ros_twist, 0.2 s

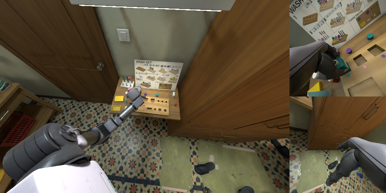R 270 -330 83, 0 0 -100, 100 0 0, 96, tips 15 -12 123, 26 105 124, 5 106 125, -16 106 122, -40 102 103. L 488 406 85, 0 0 -100, -79 -61 0, 31, tips 15 -23 124, 22 -69 125, 5 -69 125, -12 -42 56, -28 -39 51. Base. Head 45 60. Camera 207 47 856, 35 36 -87, 71 -70 0

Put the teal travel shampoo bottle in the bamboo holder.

right_twist: {linear: {x: 0.000, y: 0.000, z: 0.000}, angular: {x: 0.00, y: 0.00, z: 0.00}}
right_gripper: {position: 0.096}
right_thumb: {thumb_x: 0.000, thumb_y: 0.000, thumb_z: 0.000}
right_index: {index_x: 0.000, index_y: 0.000, index_z: 0.000}
right_middle: {middle_x: 0.000, middle_y: 0.000, middle_z: 0.000}
right_ring: {ring_x: 0.000, ring_y: 0.000, ring_z: 0.000}
right_little: {little_x: 0.000, little_y: 0.000, little_z: 0.000}
left_twist: {linear: {x: -0.001, y: -0.002, z: -0.023}, angular: {x: 0.00, y: 0.00, z: 0.00}}
left_gripper: {position: 0.016}
left_thumb: {thumb_x: 0.000, thumb_y: 0.000, thumb_z: 0.000}
left_index: {index_x: 0.000, index_y: 0.000, index_z: 0.000}
left_middle: {middle_x: 0.000, middle_y: 0.000, middle_z: 0.000}
left_ring: {ring_x: 0.000, ring_y: 0.000, ring_z: 0.000}
left_little: {little_x: 0.000, little_y: 0.000, little_z: 0.000}
cmd_vel: {linear: {x: 0.000, y: 0.000}, angular: {z: 0.00}}
head: {pan: 0.00, tilt: 0.00}
